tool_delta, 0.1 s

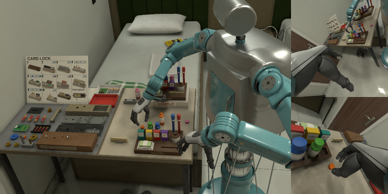R -111 1004 1273, 0 100 0, -91 0 -40, 33, tips 15 23 124, 23 71 126, 6 71 126. L 107 753 737, -1 100 0, 72 1 -69, 96, tips 15 12 123, 21 -106 124, 4 -106 125. Base. Camera 1854, -5 55 83, 100 9 0

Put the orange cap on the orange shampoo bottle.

R500500508500500499499t500500500 L500500500
